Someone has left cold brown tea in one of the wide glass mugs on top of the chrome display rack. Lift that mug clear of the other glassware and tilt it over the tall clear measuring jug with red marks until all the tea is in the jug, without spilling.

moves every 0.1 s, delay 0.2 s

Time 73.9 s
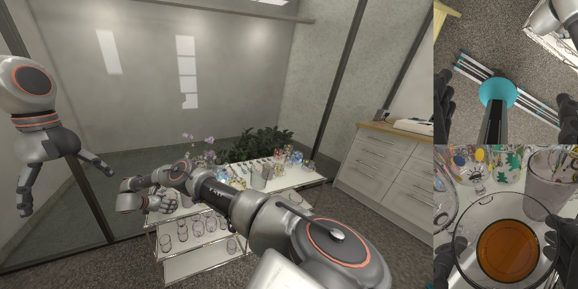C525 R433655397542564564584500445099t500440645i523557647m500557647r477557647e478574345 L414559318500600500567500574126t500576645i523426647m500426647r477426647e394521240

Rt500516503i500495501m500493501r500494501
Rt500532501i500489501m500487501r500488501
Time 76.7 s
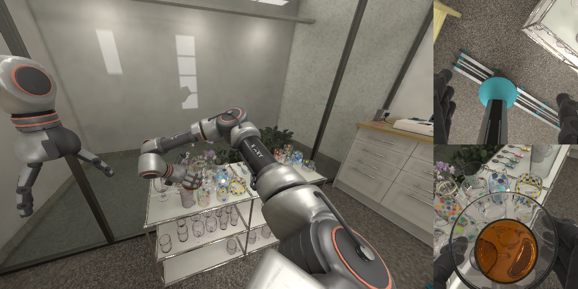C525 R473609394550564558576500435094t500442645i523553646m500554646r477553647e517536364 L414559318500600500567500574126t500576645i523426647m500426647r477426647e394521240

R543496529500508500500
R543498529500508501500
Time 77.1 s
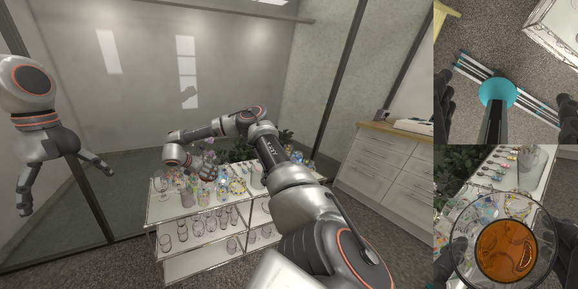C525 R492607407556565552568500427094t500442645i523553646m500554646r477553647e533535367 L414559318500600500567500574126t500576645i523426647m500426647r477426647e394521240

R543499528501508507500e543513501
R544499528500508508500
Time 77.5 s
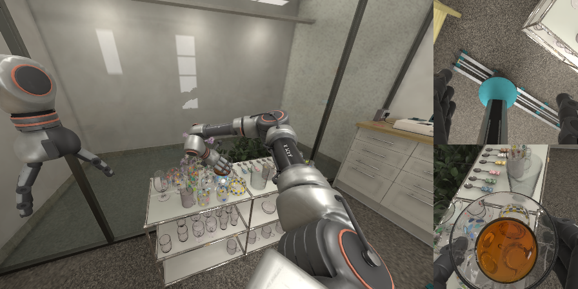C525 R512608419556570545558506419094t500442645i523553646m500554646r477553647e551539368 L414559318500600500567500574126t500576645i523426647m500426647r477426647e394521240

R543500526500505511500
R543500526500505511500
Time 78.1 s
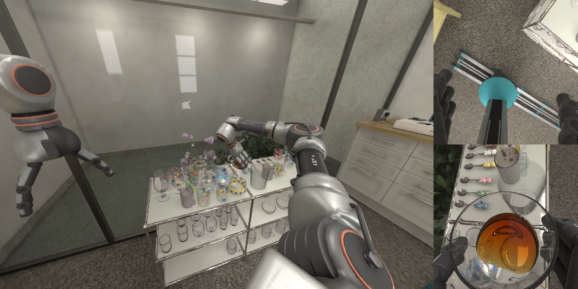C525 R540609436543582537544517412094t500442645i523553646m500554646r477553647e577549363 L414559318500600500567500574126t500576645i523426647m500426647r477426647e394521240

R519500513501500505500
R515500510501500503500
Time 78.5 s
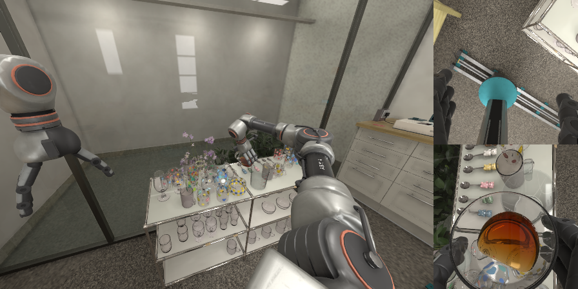C525 R550609443536586536541520411094t500442645i523553646m500554646r477553647e583552360 L414559318500600500567500574126t500576645i523426647m500426647r477426647e394521240

R502499502
hold
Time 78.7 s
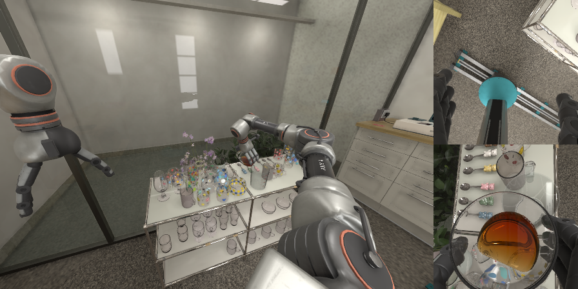C525 R552610445535586536540521411094t500442645i523553646m500554646r477553647e584553360 L414559318500600500567500574126t500576645i523426647m500426647r477426647e394521240

hold
hold
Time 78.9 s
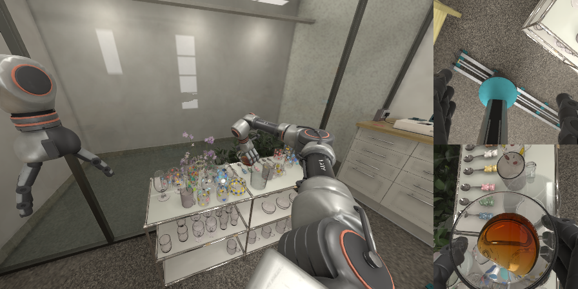C525 R552610445535586536540521411094t500442645i523553646m500554646r477553647e584553360 L414559318500600500567500574126t500576645i523426647m500426647r477426647e394521240

R501499500500500502500
R502500500501500504500
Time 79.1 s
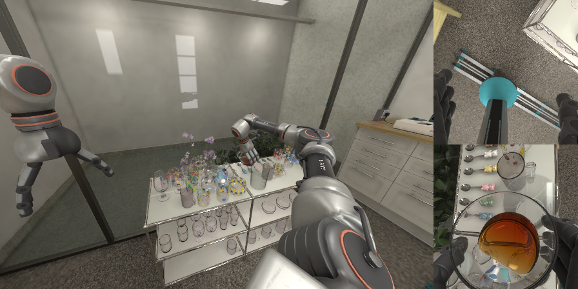C525 R552609445535586536541521411094t500442645i523553646m500554646r477553647e584553360 L414559318500600500567500574126t500576645i523426647m500426647r477426647e394521240

R504500499501500507500
R507499499500500509500
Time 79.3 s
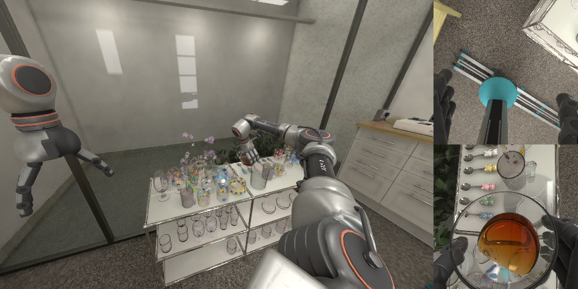C525 R553610445533587536540522411094t500442645i523553646m500554646r477553647e585553359 L414559318500600500567500574126t500576645i523426647m500426647r477426647e394521240

R509499499500500512500
R510499499501500513500
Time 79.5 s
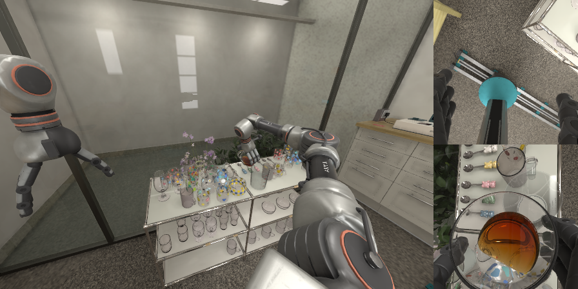C525 R554610445528588537539525411094t500442645i523553646m500554646r477553647e587554358 L414559318500600500567500574126t500576645i523426647m500426647r477426647e394521240

R511499500501500514500
R511499499501500514500
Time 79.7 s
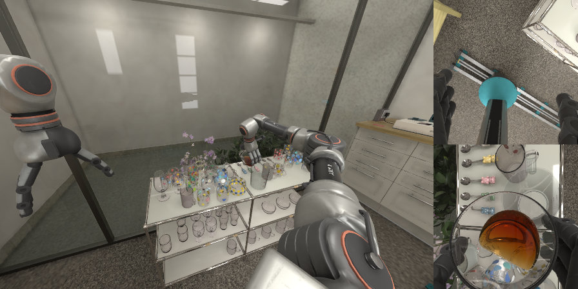C525 R556610445520591537536528411094t500442645i523553646m500554646r477553647e591556356 L414559318500600500567500574126t500576645i523426647m500426647r477426647e394521240

R509499499501500513500
R507499499501500511500
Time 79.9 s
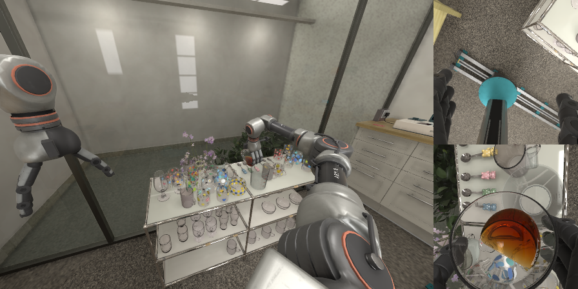C525 R558610445510592538533533411094t500442645i523553646m500554646r477553647e595559354 L414559318500600500567500574126t500576645i523426647m500426647r477426647e394521240

R505500500500500510500
R504500500500500509500
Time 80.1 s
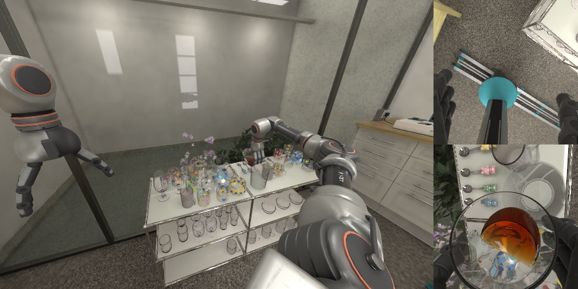C525 R559610445502592538530536412094t500442645i523553646m500554646r477553647e599561351 L414559318500600500567500574126t500576645i523426647m500426647r477426647e394521240

R504500499501500509500
R504499499501500509500
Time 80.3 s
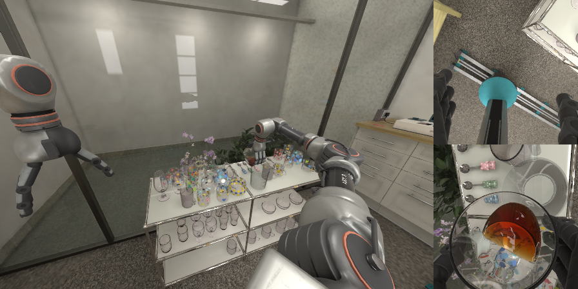C525 R560610445495592538527538412094t500442645i523553646m500554646r477553647e601563349 L414559318500600500567500574126t500576645i523426647m500426647r477426647e394521240

R504499499500500509500
R503500500500500509500
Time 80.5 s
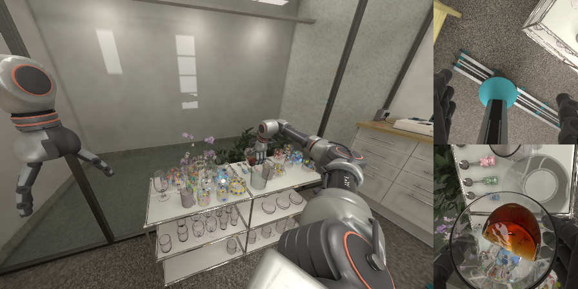C525 R561610445487591539523541412094t500442645i523553646m500554646r477553647e603565347 L414559318500600500567500574126t500576645i523426647m500426647r477426647e394521240

R503500500501500509500
R502500499501500508500e505511494
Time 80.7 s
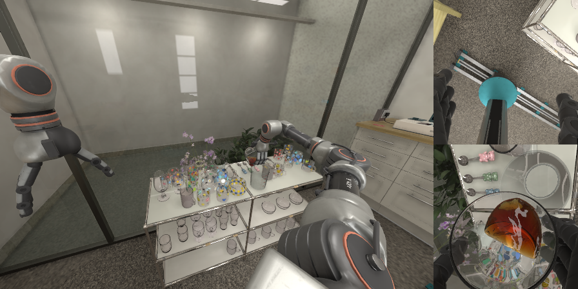C525 R562610445482590539521542412094t500442645i523553646m500554646r477553647e604565346 L414559318500600500567500574126t500576645i523426647m500426647r477426647e394521240

R502499499501500508500
R502499500500500509500
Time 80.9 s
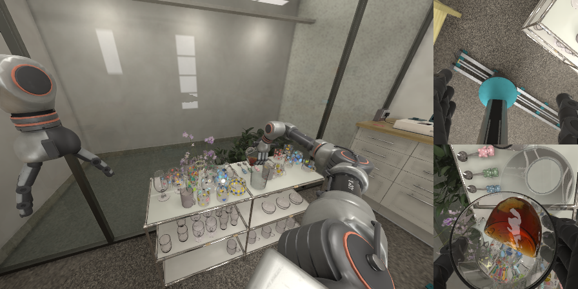C525 R562610445477589540518544412094t500442645i523553646m500554646r477553647e605567345 L414559318500600500567500574126t500576645i523426647m500426647r477426647e394521240

R503500500500500509500
R503500499501500509500
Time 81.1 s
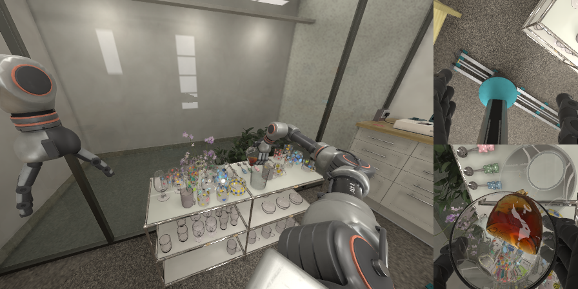C525 R562610445471587540516546412094t500442645i523553646m500554646r477553647e606569344 L414559318500600500567500574126t500576645i523426647m500426647r477426647e394521240

R502500499501500509500
R502500500500499509500
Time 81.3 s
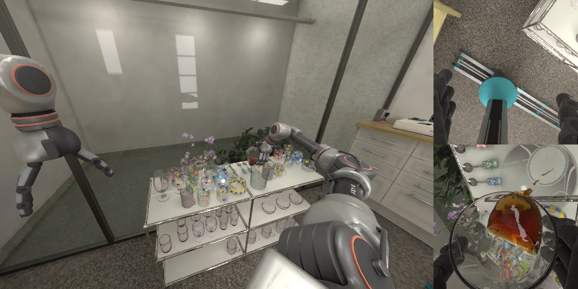C525 R563610445465585540512547412094t500442645i523553646m500554646r477553647e607570343 L414559318500600500567500574126t500576645i523426647m500426647r477426647e394521240

R503500500500500509500
R504500499501500509500
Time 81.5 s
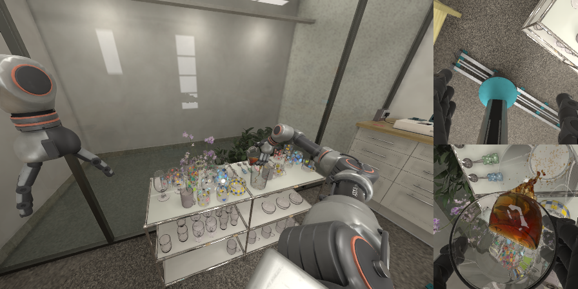C525 R563610445459582541509548413094t500442645i523553646m500554646r477553647e608572342 L414559318500600500567500574126t500576645i523426647m500426647r477426647e394521240

R504500499501500508500
R504500500501500508500
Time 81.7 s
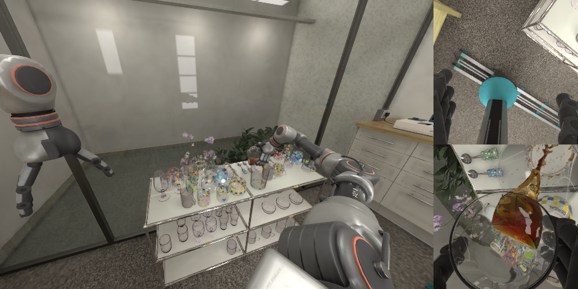C525 R564611445454579541506548413094t500442645i523553646m500554646r477553647e609573341 L414559318500600500567500574126t500576645i523426647m500426647r477426647e394521240

R503500500501500509500
R503501499500500510500
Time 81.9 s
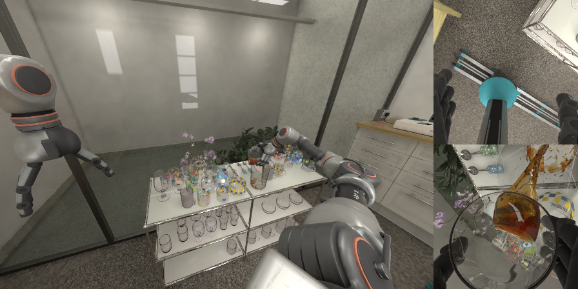C525 R564611445449576541503549413094t500442645i523553646m500554646r477553647e609575340 L414559318500600500567500574126t500576645i523426647m500426647r477426647e394521240

R504501499500500511500
R505501500501500511500
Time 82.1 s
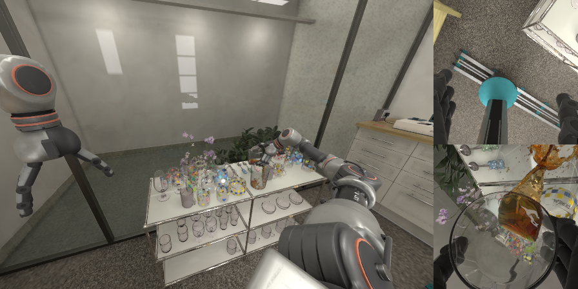C525 R565611445444572542500550413094t500442645i523553646m500554646r477553647e610577339 L414559318500600500567500574126t500576645i523426647m500426647r477426647e394521240

R505501500501500512500
R506502499501500513500
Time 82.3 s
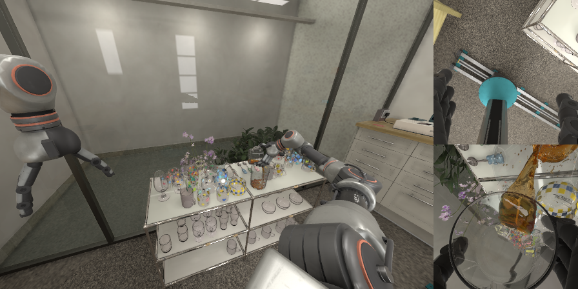C525 R566611445438566542495550413094t500442645i523553646m500554646r477553647e610579338 L414559318500600500567500574126t500576645i523426647m500426647r477426647e394521240

R506502499501500513500
R505502500501500512500
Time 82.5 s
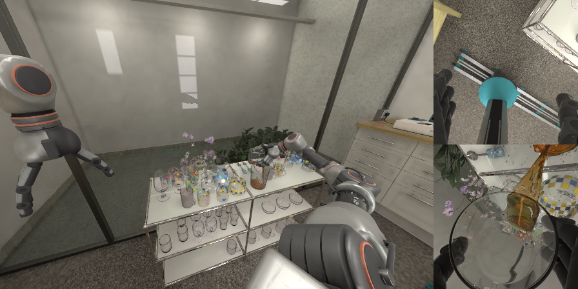C525 R567611445432560542491550414094t500442645i523553646m500554646r477553647e610581337 L414559318500600500567500574126t500576645i523426647m500426647r477426647e394521240

R504502500500500508500
R502500500500500505500
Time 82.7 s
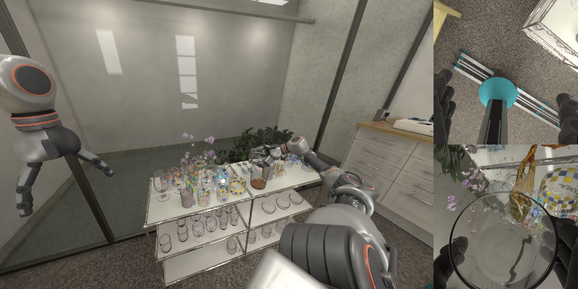C525 R568612444426553542486549414094t500442645i523553646m500554646r477553647e609584337 L414559318500600500567500574126t500576645i523426647m500426647r477426647e394521240

R501500499500500503500
hold
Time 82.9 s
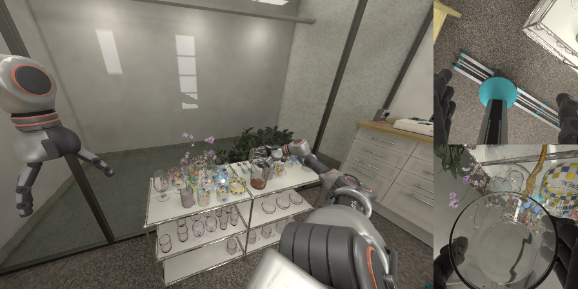C525 R569612444424549542483548414094t500442645i523553646m500554646r477553647e609587336 L414559318500600500567500574126t500576645i523426647m500426647r477426647e394521240

R500500500
hold
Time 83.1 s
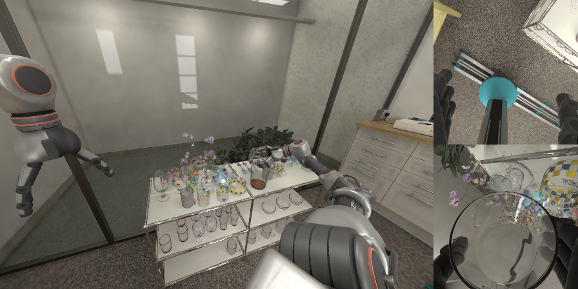C525 R569612444423547542482548414094t500442645i523553646m500554646r477553647e608587336 L414559318500600500567500574126t500576645i523426647m500426647r477426647e394521240

hold
hold
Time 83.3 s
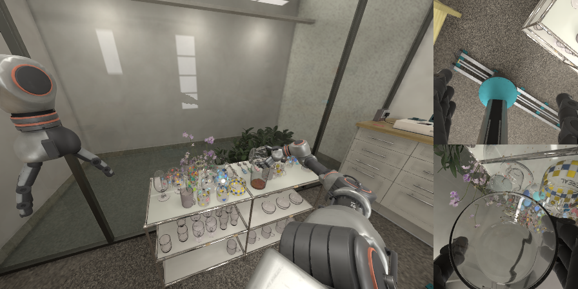C525 R569612444423547542482548414094t500442645i523553646m500554646r477553647e608587337 L414559318500600500567500574126t500576645i523426647m500426647r477426647e394521240

hold
hold
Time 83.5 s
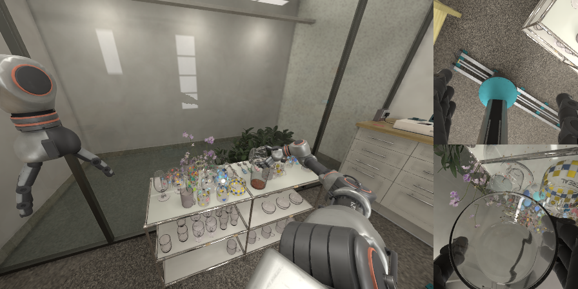C525 R569612444423548542482548414094t500442645i523553646m500554646r477553647e608587336 L414559318500600500567500574126t500576645i523426647m500426647r477426647e394521240

hold
hold
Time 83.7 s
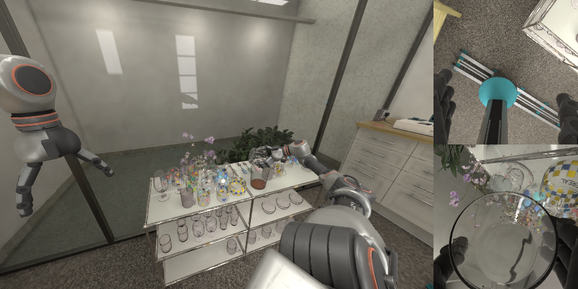C525 R569612444423548542482548414094t500442645i523553646m500554646r477553647e608587337 L414559318500600500567500574126t500576645i523426647m500426647r477426647e394521240

hold
hold
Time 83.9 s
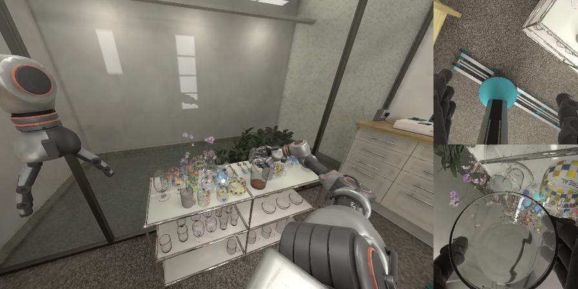C525 R569612444423548542482548414094t500442645i523553646m500554646r477553647e608587337 L414559318500600500567500574126t500576645i523426647m500426647r477426647e394521240

hold
hold
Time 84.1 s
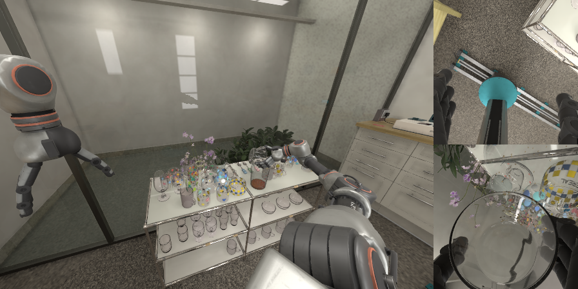C525 R569612444423548542482548414094t500442645i523553646m500554646r477553647e608587337 L414559318500600500567500574126t500576645i523426647m500426647r477426647e394521240

hold
hold
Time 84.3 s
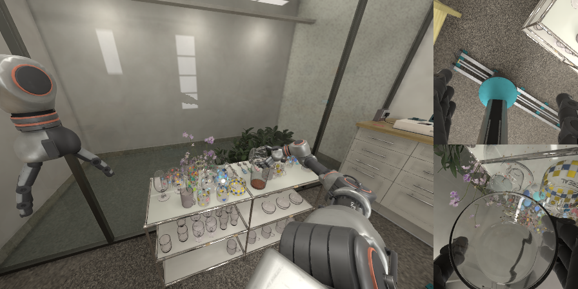C525 R569612444423548542482548414094t500442645i523553646m500554646r477553647e608587337 L414559318500600500567500574126t500576645i523426647m500426647r477426647e394521240

hold
hold
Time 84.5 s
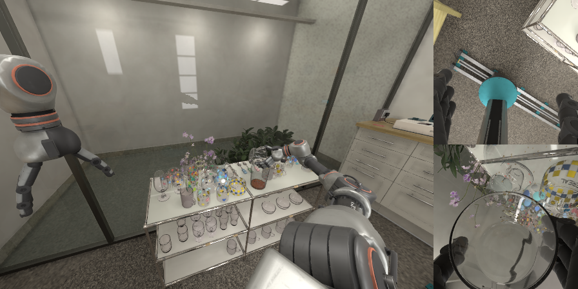C525 R569612444423548542482548414094t500442645i523553646m500554646r477553647e608587337 L414559318500600500567500574126t500576645i523426647m500426647r477426647e394521240

hold
hold
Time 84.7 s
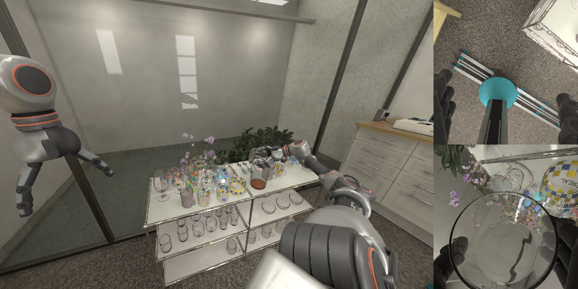C525 R569612444423548542482548414094t500442645i523553646m500554646r477553647e608587337 L414559318500600500567500574126t500576645i523426647m500426647r477426647e394521240

R500499500501500498500
R499498499501500495500
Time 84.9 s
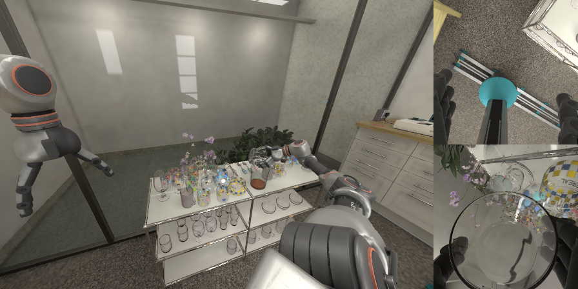C525 R569612444423548542482548414094t500442645i523553646m500554646r477553647e608587337 L414559318500600500567500574126t500576645i523426647m500426647r477426647e394521240

R496497498502501491500
R494496497503501488500
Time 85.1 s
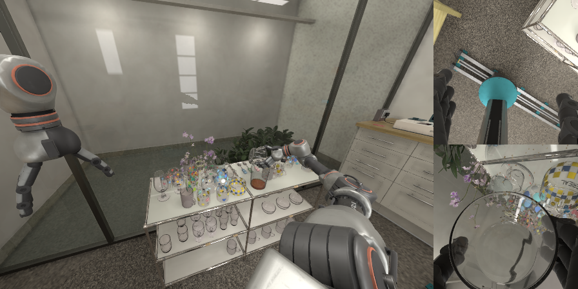C525 R569612444424549543484549415094t500442645i523553646m500554646r477553647e609587336 L414559318500600500567500574126t500576645i523426647m500426647r477426647e394521240

R490495494504500485500e508492494
R485495491504500483500e508491494
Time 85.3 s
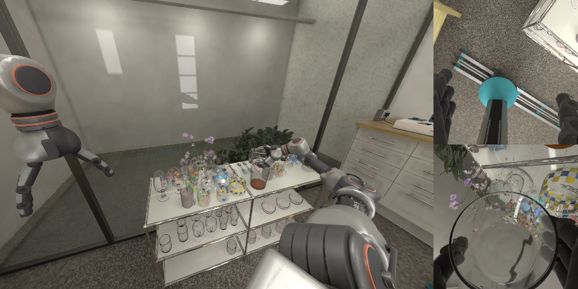C525 R568612444429554544487552415094t500442645i523553646m500554646r477553647e610586335 L414559318500600500567500574126t500576645i523426647m500426647r477426647e394521240

R478495488504500482500e508489494
R471494484504500483500
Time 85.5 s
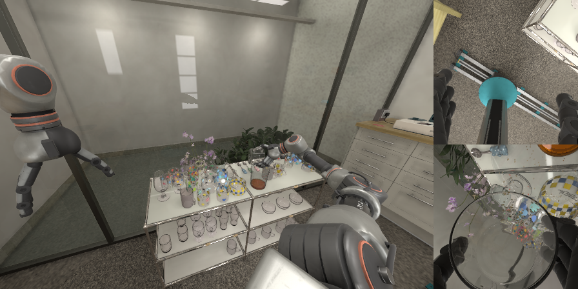C525 R565611443436561546493556417094t500442645i523553646m500554646r477553647e612584334 L414559318500600500567500574126t500576645i523426647m500426647r477426647e394521240

R463494481503499483500
R457494478503498484500
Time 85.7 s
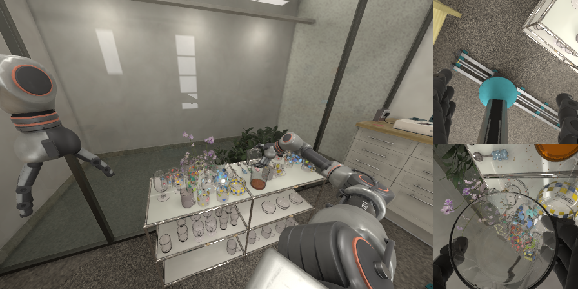C525 R560610440445568548501559419094t500442645i523553646m500554646r477553647e614581333 L414559318500600500567500574126t500576645i523426647m500426647r477426647e394521240

R454495477503498484500e496484509
R453496478503499484500e490484516
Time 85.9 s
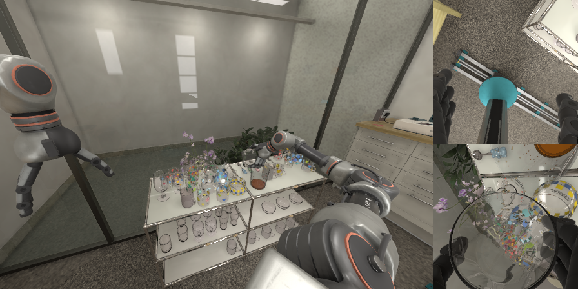C525 R551609436454573550510560421094t500442645i523553646m500554646r477553647e615577332 L414559318500600500567500574126t500576645i523426647m500426647r477426647e394521240

R453497479503498484500e485483521
R454499479503498484500
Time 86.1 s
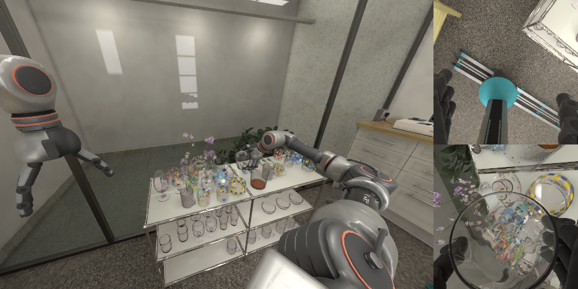C525 R539608430465578552520561423094t500442645i523553646m500554646r477553647e613572336 L414559318500600500567500574126t500576645i523426647m500426647r477426647e394521240

R455499480503498484500
R456500479502497483500
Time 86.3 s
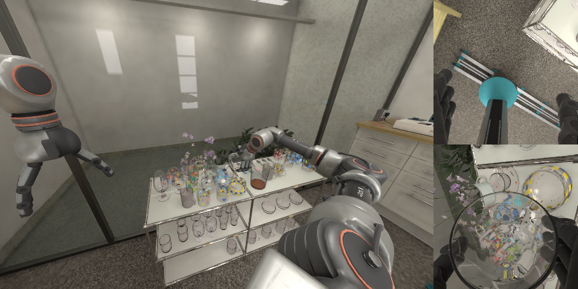C525 R531608426471580553526560424094t500442645i523553646m500554646r477553647e611570339 L414559318500600500567500574126t500576645i523426647m500426647r477426647e394521240

R456501479502497483500
R457501479502497483500
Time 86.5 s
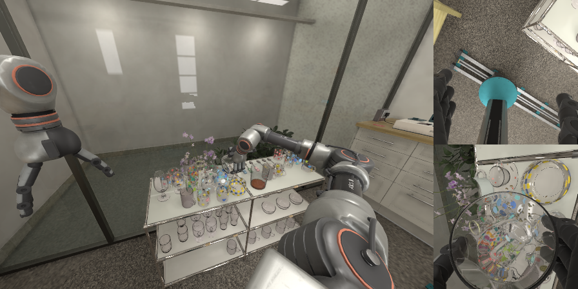C525 R519608420483582555537557427094t500442645i523553646m500554646r477553647e602563348 L414559318500600500567500574126t500576645i523426647m500426647r477426647e394521240

R459502478502496483500
R460502477502496483500
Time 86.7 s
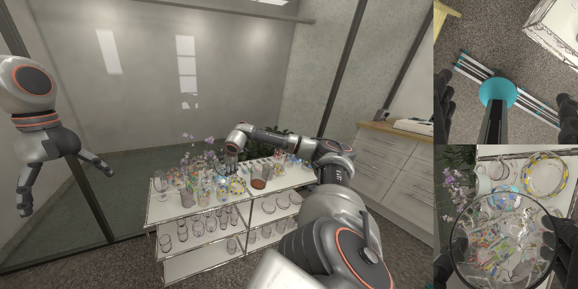C525 R512608417490582556544554428094t500442645i523553646m500554646r477553647e597560352 L414559318500600500567500574126t500576645i523426647m500426647r477426647e394521240

R460502476502496483500e442477524
R461503475502496483500e438477520
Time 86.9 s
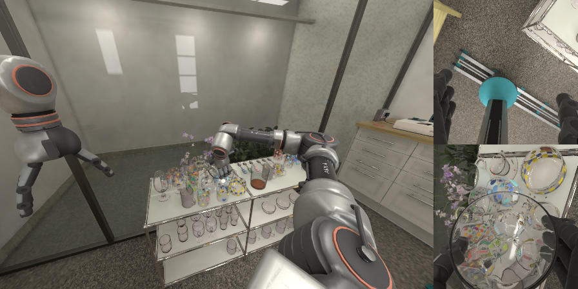C525 R503609412499582557553549431094t500442645i523553646m500554646r477553647e587555359 L414559318500600500567500574126t500576645i523426647m500426647r477426647e394521240

R461503475502496483500e436480515
R461504475501496483500e434486511
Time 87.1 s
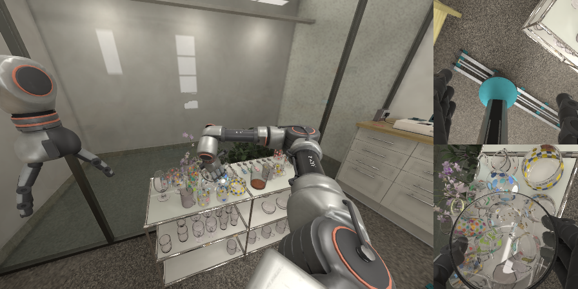C525 R494610407508580559561543433094t500442645i523553646m500554646r477553647e575551364 L414559318500600500567500574126t500576645i523426647m500426647r477426647e394521240

R460505475500496483500e431489506
R459506475500496484500e431493501
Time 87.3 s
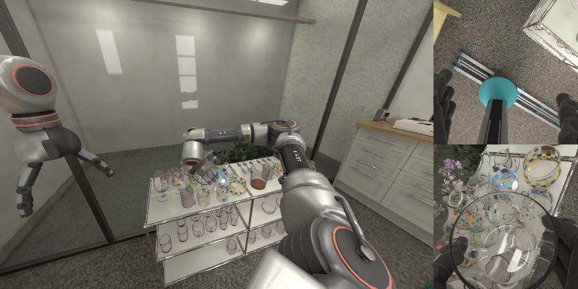C525 R486610402517578561568535436094t500442645i523553646m500554646r477553647e561546368 L414559318500600500567500574126t500576645i523426647m500426647r477426647e394521240

R457508476501495484500e429496495
R455510477500495485500e429501490
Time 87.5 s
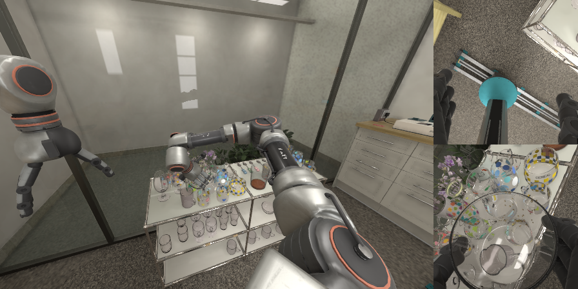C525 R477612396525575561574526438094t500442645i523553646m500554646r477553647e545544369 L414559318500600500567500574126t500576645i523426647m500426647r477426647e394521240

R454513480500496486500
R454517483500496488500
